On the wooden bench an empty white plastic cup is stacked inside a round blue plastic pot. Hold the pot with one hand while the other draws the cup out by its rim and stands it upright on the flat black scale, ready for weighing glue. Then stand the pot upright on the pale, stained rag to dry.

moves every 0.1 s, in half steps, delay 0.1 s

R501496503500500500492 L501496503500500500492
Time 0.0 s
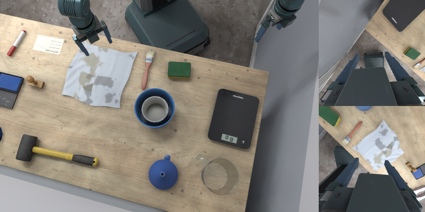C574 R427718362500600500414500449080e431655388 L574718371501600500413500450080e567655396

R506496494499498497500 L487496494498502499500
R516496478495496496484 L466496480494508498483
R524496459492494493500 L442496464491514497500
R533496446489492490475 L422496449488518498483
R538494437487492487500 L411496439488520498500
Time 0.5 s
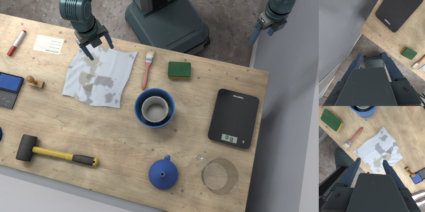C574 R432718354505600495416502446056e432655383 L563718363502600494409499458054e557655393

R538492437485490487491 L409494438486520498491
R538490437485490487500 L408494440486520498500
R540488437485490487492 L407492442486520498491
R540488435487492487500 L408492440486520498500
R540486437487492487492 L408490440486520498492
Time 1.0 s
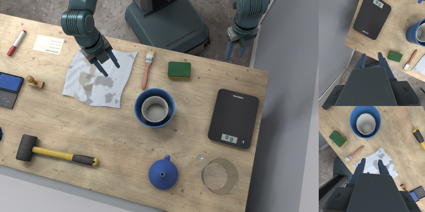C574 R442716336518597484421504438039e434655372 L538717346503598482403498476036e536655384

R540486437485490487500 L410490441486520498500
R540484437485490487492 L408488440486520498491
R540482437485490487500 L408488440486520498500
R540480437485490487500 L408486440486520498500
R540480437487490487500 L408486440486520498500
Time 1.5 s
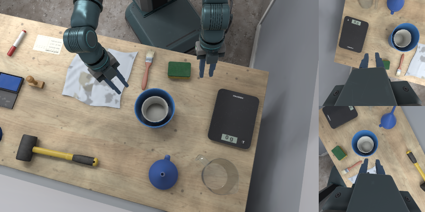C574 R452713319531592475428505431023e436655360 L513715329501595470400499495019e515655374

R540480437487492487500 L408486440486522498500
R540478437485492487500 L408486440486522498500
R540476437485490487500 L408484440484520497500
R535478446487492489500 L418484450486518498500
R528480459490494491500 L435486460490514499500
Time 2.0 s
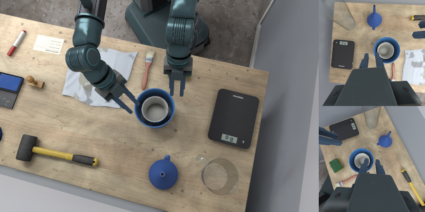C574 R463709301543584468435505424023e438655347 L487712312497591458401503514019e496655365

R519484475494496494500 L461490477494508500500
L485492493
L497494501
hold
hold
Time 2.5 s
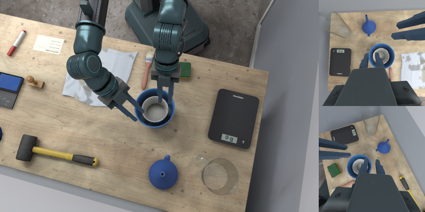C574 R465707298545583467436505423023e438655345 L484712310496590456401503517019e492655363

hold
R501496503
R501504503e501508498 L501504504e501508498
R501516503e500522500 L501518504e501522498
R501532504e500536500 L501532503e501536498
R501544503e503542497 L501544503e500542494
R501554503e506546494 L501554503e499546489
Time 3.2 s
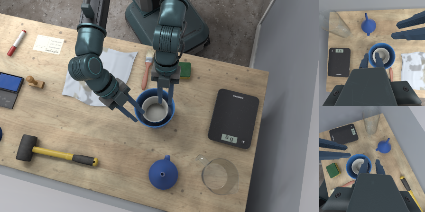C574 R465713298545583467436505424023e438662345 L484717310496590456401503517019e492662363

R501552503e506546496 L501554503e499546491
R501550504e503544497 L501552503e500544494
R501550504e501546498 L501552504e499546497
R501548504e501544498 L501550504e499544497
R501548503e499546497 L501550503e499546497
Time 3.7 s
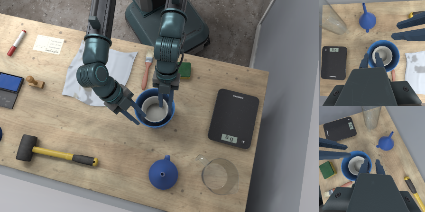C574 R465726298544584468436504424023e439674344 L484730310496591458401503517019e492674362

R499546502e499546497 L501548503e499546497
R499546502e499544497 L501548503e499544497
R501542503e498546499 L501544503e500546500
R501532503e495542503 L499532502e501542504
Re495524503 L499516502e499524504
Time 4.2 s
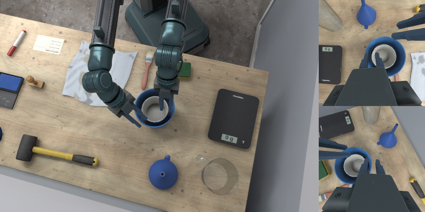C574 R465738298545583467436505424023e439687345 L484743310496590457401503517019e492687362

R501500504 Le500506500
L501494504
hold
hold
R501498503499500502500 L499496502
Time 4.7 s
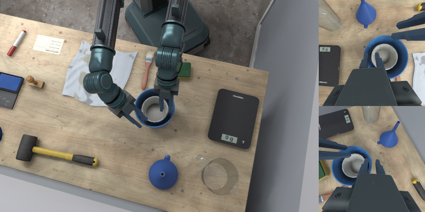C574 R465740298545583467436505424023e438687345 L484744310496590456401503517019e492687363

R501498503501500503500 L497496501
R501498503 L497496501
hold
hold
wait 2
R501500503 L501500503
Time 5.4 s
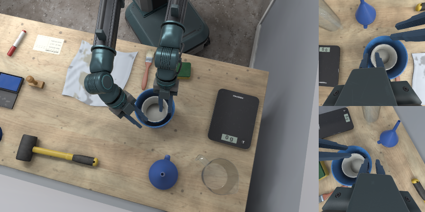C574 R465740298544583467436504424023e439687344 L483744310496590456401503517019e492687362

R501512503e501518498 L501512503e500518500
R501530503e501532498 L501530503e499532497
R501544503e501544496 L499544502e499544496
R501552503e504546493 L499552502e499546491
R501552503e504546493 L501552503e499546491
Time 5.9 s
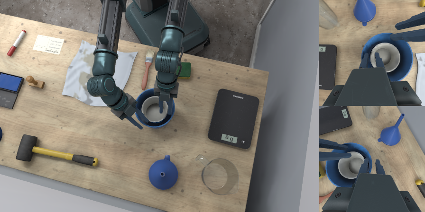C574 R465749298544584468436504424023e439696344 L483753310496590457401503517019e492696362

R499548502e501546496 L501548503e499546496
R499536502e496544501 L501538504e501544504
R499518504e495528503 Le500528506
R501502504e498508499 L501502503
hold
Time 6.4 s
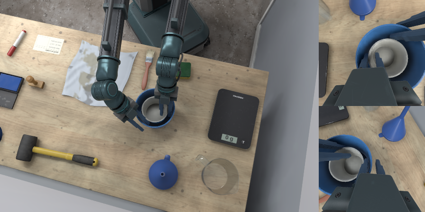C574 R465757298544583467436504424023e439705344 L483761310496590456401503517019e492705363

hold
R503494505503500497478 L499494504501502504493
R506494508506500496500 L498494506501502511480
R506494508506500496500 L500494506503500518500
R506494508506500496500 L499494508504500520500
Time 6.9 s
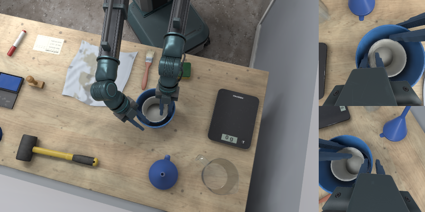C574 R466757299547583470436508424019e439705344 L483761310489590457402496517019e495705363

L500494506504500514500
hold
L499494502499500502500
hold
hold
hold
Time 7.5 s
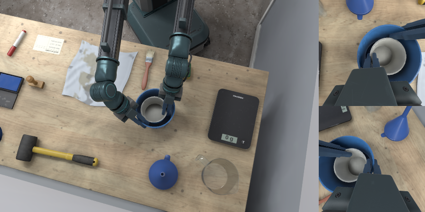C574 R466757300548583471436511424007e438705343 L483761311483589458402490517003e498705362

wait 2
R499486502e501490498 L499486502e499490497
R499470502e501474498 L499470502e499474497
R501452503e498462499 L501452504e500462500
R501440504e495454503 L501440504e501454504
R501436504e493454502 L501436503e503454505
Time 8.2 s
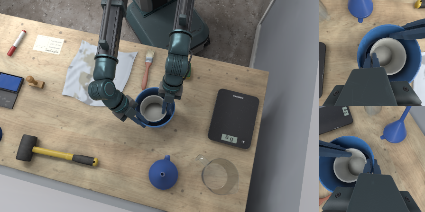C574 R466750300548583471436510424007e438697343 L483754311483589458402490517003e498697363

R501438503e496454501 L501440503e501454503
R501440503e498456499 L501442503e500456500
R501444503e499456497 L501444503e499456497
R501454503e504456495 L501454503e496456492
R501470503e504472493 L501470503e496472492
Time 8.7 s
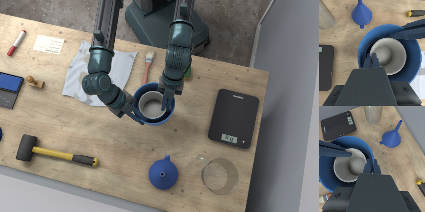C574 R466737300548583471436510424007e438685344 L483741311483589458402490517003e498685363

hold
hold
hold
hold
R501498504498500506500 L501490504498500506500
R501504504496500511500 L502486507496500513500
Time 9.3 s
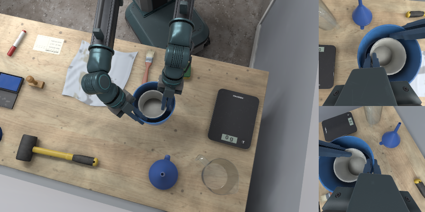C574 R466736300547583471436510424007e439684344 L483740311483589458402489517003e499684363

R503508503494500519500 L507480511494500519500
R503508503492500523500 L511474512491500522500
R505508504490500524500 L518470514489500526500
R504506506491500527500 L527466515489500526500
R504504508491500527500 L538466513491500527500
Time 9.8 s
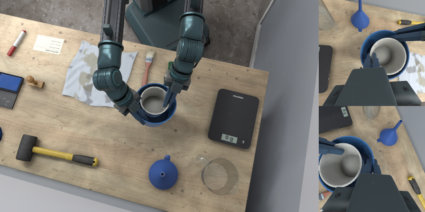C574 R466740300531588465436492424007e449684348 L486735313467581452406472518003e512684370

R499502508494500525500 L543466510492500525500
R480502521499500516500 L559478505498502518500
R457504534506502508500 L577492498505502510500
R433504550511502497500 L585508490511502499500
R422500557513502487500 L586520488512502489500
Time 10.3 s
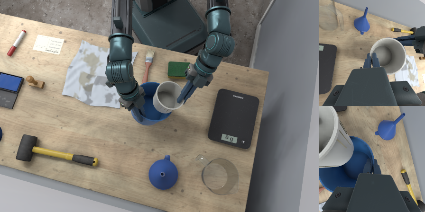C574 R458742306517592466437484424007e448684353 L503732313455576453411459519003e532684368

R417494561511502480500 L583524490511500480500
R417490561508500477500 L582522493508500477500
R419484562506500477500 L582518495505500478500
R421480560504500476500 L583514496502500480500
R423474561501500473500 L587510497502500480500
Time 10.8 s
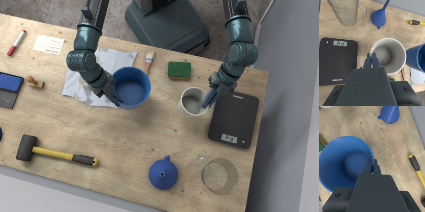C574 R436740321536589471435502424007e420684364 L526738310469586458405474517003e543684362

R426470560501500473500 L587508497502500482500
R424468559499500472500 L591504498501500484500
R424466559498500474500 L595502498498500487500
R424466559499500477500 L597498498499500489500
R424470557500500481500 L597498498499500491500
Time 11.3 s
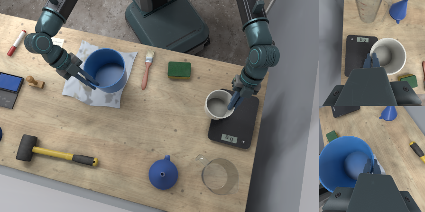C574 R416733337556577470437516424007e392684378 L550740309481589459402487517003e558684360

R435478550500500487500 L585498498
R451488539498500493500 L564498498
R475492523 L536496499
L512496502
hold
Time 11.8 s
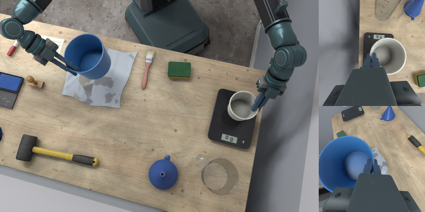C574 R405730344561573470439520424007e380684385 L564740308483589459402489517003e570684359

R501496503
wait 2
R501500503 L501500504
R501512503e497518495 L501512503e498518499
R501530503e499532496 L501530503e498532499
R499544502e499544496 L501546503e497544495
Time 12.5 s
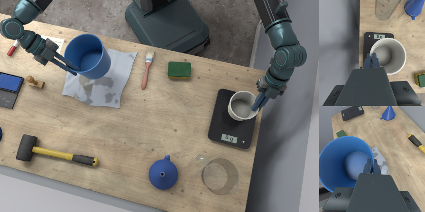C574 R405732344561573470438520424007e380687385 L564742308483589458402490517003e569687360

R499552502e502546494 L499552502e496546494
R501554504e504546495 L499554502e496546492
R501548504e501544496 L501550504e497544497
R501538503499500496500e494544498 L501540504e501544504
R501522503e494532498 L501524503e502532507
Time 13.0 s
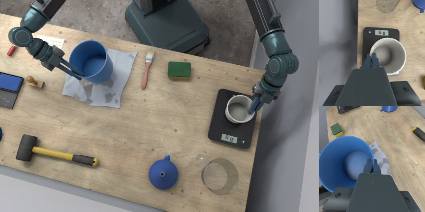C574 R405747344561574470438520424007e380700385 L564757308483590459402490517003e569700359

L501506503
hold
hold
hold
R499498502499500502500 L501496503500500500540
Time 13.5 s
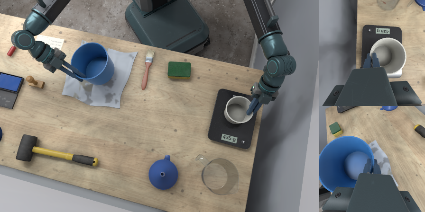C574 R405748344561573470439520424007e380701385 L564758308483589458402489517003e570701360

R501502503501500504500 L501496503500500500540
R501506503501500509500 L501496503500500500540
R501512503500500513500 L501496503500500500540
R501516503501500515500 L501496503500500500540
R501516504501500517500 L501496503500500500534
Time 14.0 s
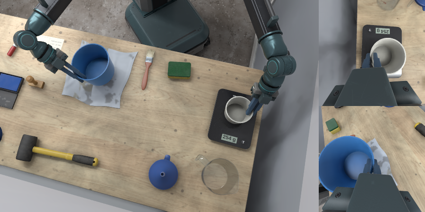C574 R405751344556578470437516424007e384701385 L564758308483589459402489517023e570701360

R499512504501500515500
R501508504501500511500
R501502503
R501498503501500503500
hold
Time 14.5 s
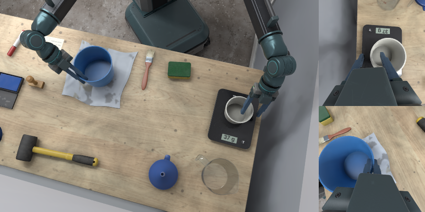C574 R405754344548583471436510424007e388701385 L564758308483589459402489517050e570701360

hold
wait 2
R501498503 L499498502
R501504503e498510499 L499506502e498510499
R501510503e498514499 L501510503e498514499
Re498512499 L501506503e497512501
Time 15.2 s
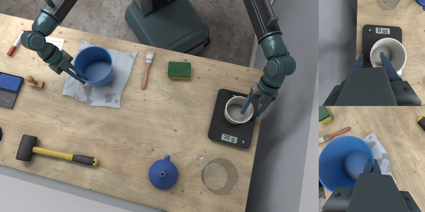C574 R405755344547583471436510424007e388703385 L564759308483590459402489517050e569703359

Le497504501
hold
L501498503498500499500
hold
R499498504498500499540
R499498502498500499540
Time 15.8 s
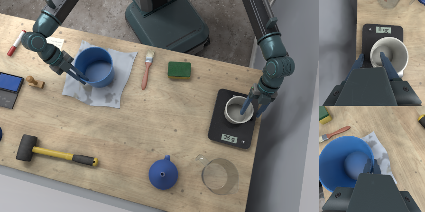C574 R405756344548583471436510424007e388704385 L564760308483589458402490517050e569704360

R501496503500500500540 L501496503
R501496503499500502540
R501496503499500502537
hold
hold
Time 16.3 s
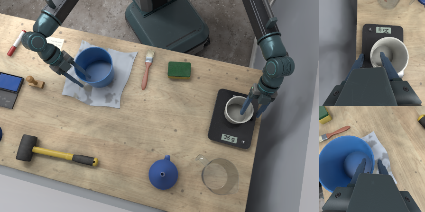C574 R405756344547583471436510424051e388704385 L564760308483589458402490517050e569704360

hold
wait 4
R501490503e498494499 L499490502e499494497
R501478503e498482499 L499478502e499482497
R501462503e498466499 L501462503e500466500
R499448502e496458501 L501448503e501458503
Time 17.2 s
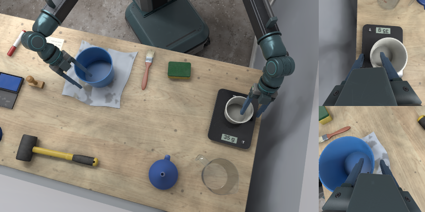C574 R405753344547583471436510424051e388700385 L564756308483589458402490517050e569700360

R499438504e493454502 L501438504e502454507
R501436504e492454504 L501438504e502454507
R501438503e496456501 L501440503e501456503
R501442503e498456499 L501442503e500456500
R501444503e499454497 L501442503e500454500
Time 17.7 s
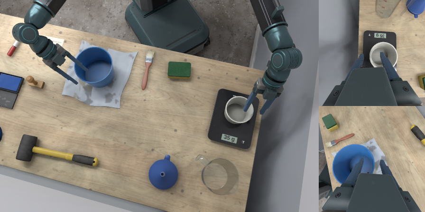C574 R405740344549582470436510424051e387687385 L564744308483588457402489517050e570687361

R501442503e498456499 L501442503e500456500
R501442503e498454499 L501442503e500454500
R501446503e501456498 L501446503e499456497
R501454503e504456495 L501454504e496456492
R501470503e504470495 L499470502e496470492
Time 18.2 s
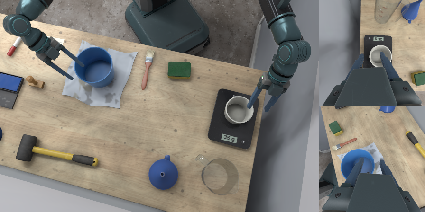C574 R405727344548583471436510424051e388675385 L564731308483589458402490517050e569675360

L499486502
hold
hold
hold
hold
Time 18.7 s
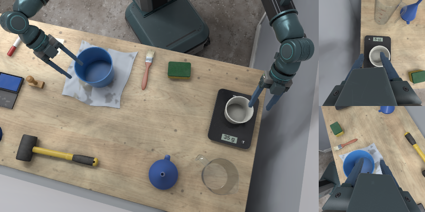C574 R405726344547583471436510424051e388674385 L564730308483589458402490517050e569674360

hold
L501496503
hold
hold
hold
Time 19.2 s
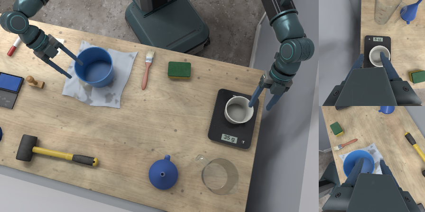C574 R405726344547583471436510424051e388674385 L564730308483589458402490517050e569674360

hold
hold
hold
hold
hold
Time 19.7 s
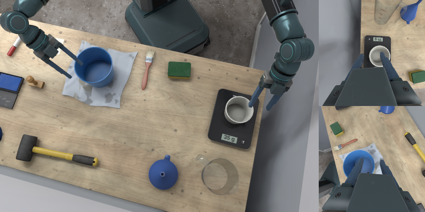C574 R405726344547583471436510424051e388674385 L564730308483589458402490517050e569674360

done
